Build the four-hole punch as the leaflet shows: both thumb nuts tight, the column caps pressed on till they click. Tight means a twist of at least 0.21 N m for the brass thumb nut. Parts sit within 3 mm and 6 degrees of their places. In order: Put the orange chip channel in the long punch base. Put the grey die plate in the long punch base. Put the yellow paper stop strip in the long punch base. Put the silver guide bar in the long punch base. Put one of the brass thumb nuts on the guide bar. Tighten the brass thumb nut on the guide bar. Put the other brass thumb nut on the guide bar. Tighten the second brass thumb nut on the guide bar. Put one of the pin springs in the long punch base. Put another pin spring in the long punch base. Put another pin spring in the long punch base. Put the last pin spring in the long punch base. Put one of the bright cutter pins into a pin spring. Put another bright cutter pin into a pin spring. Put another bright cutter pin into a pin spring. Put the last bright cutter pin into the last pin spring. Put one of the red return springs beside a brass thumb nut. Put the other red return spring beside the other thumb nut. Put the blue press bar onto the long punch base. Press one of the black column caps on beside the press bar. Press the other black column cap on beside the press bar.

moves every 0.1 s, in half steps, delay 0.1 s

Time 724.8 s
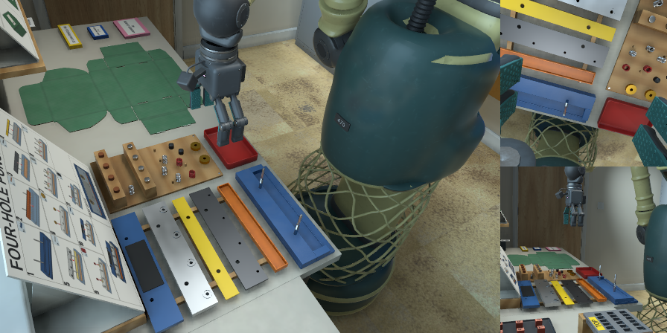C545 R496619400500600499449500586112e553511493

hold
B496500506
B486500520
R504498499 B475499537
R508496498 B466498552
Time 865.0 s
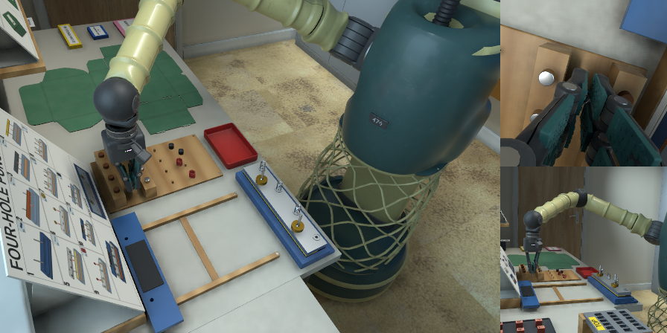C545 R446672408499600499414499449006e475584521

R550454486e510478498
R577464478502498500500e512474491
R593476475e514472480
R596486472500498500500e514474480
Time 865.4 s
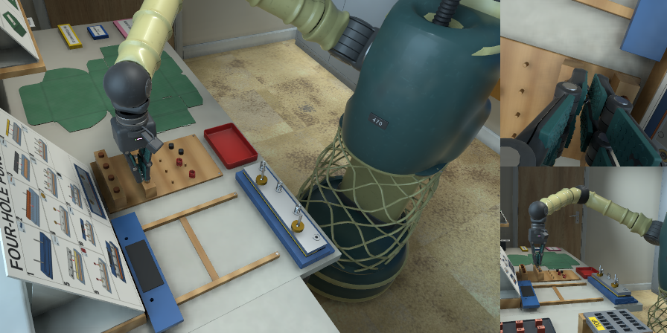C545 R455662406499600499414499449006e477579521

R597490474500498500500e514478478
R599490473e515478474
R598490471500498498500e516476470
R598488471500496498500e517476467
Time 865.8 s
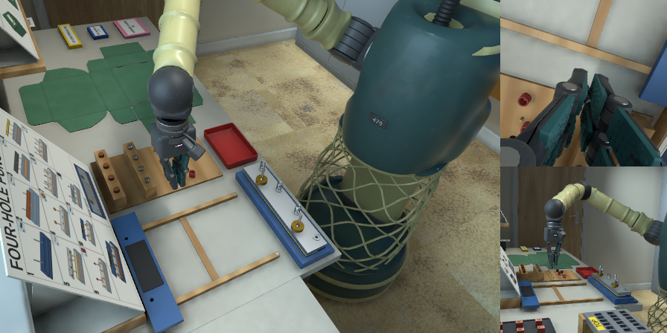C545 R477660400499600499415498448006e480573516

R599488473e519478465
R599490473e520478463
R596488472500498500500e522478460
R598488471
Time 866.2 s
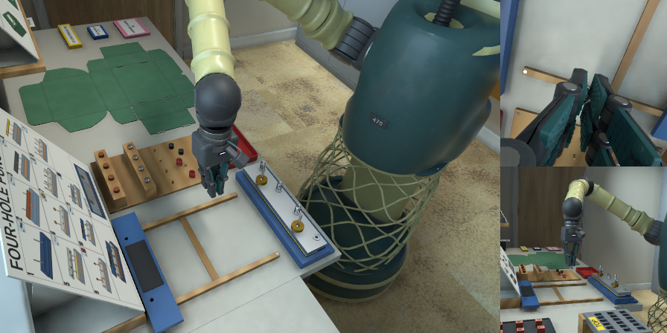C545 R498657394499600499416499446006e485567508

R599490473500498498500
R597488474500496498500e527480455
R599488473e528482453
R596490472e532480450
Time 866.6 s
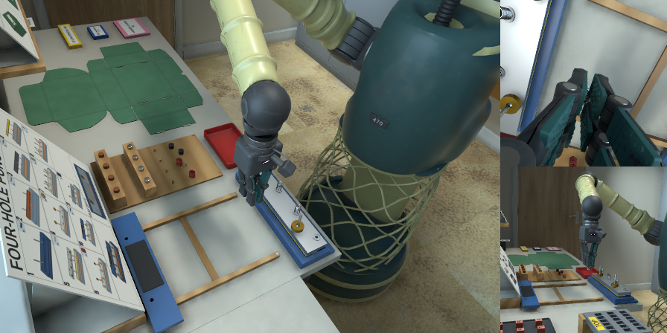C545 R520654387499600499417499444006e491562498

R598488471500498498500e536480449
R597488474e537480448
R599490473500498500500e539482446
R587508476500498500500
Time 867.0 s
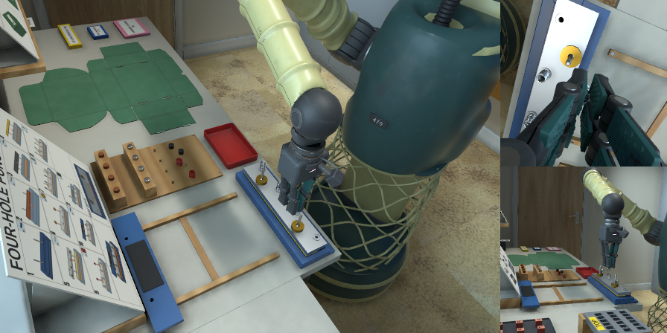C545 R541652381500600499418499443006e499557486

R569540480
R544560486500498498500
R521562493e499526467
R506546499
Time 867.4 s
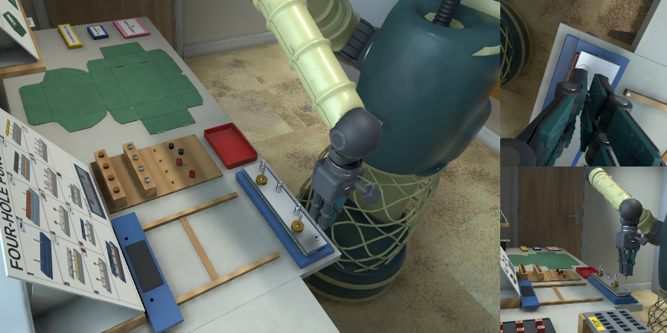C545 R557659377499600499418499442006e506556475

R500522500
hold
hold
hold
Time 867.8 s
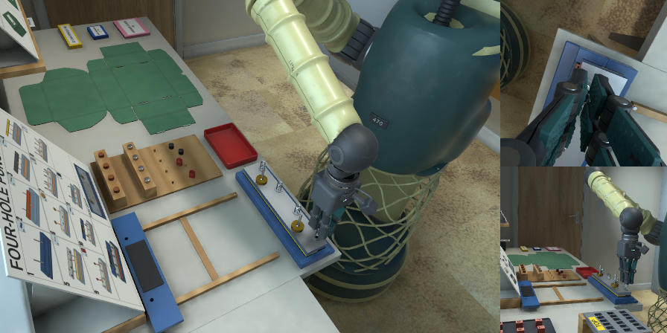C545 R557665376500600499419499442006e505559472

hold
R498506500
R496514501
R498516500
R500512500
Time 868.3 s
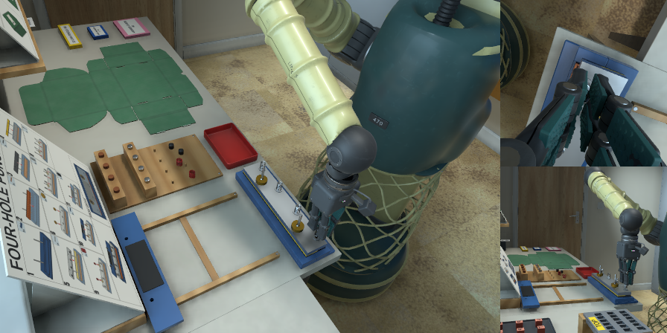C545 R557667376500600499419499442006e505560472

R502506500
hold
R500506500500500500500
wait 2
R500502500
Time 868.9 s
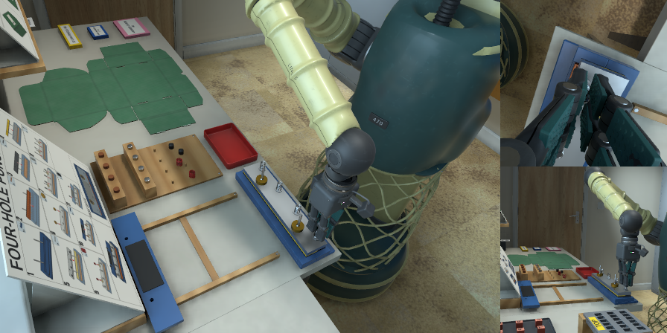C545 R557667376500600499419499442006e505560472

R500498500
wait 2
R502504500
R500506500
R500506500
hold
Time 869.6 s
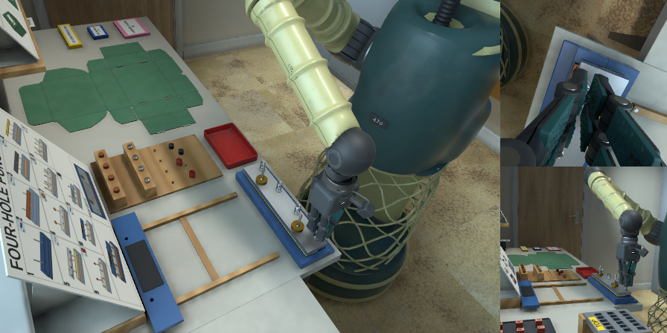C545 R557668376500600499419499442006e505560471

hold
R500502500
R500498500
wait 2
R500504500
R500506500
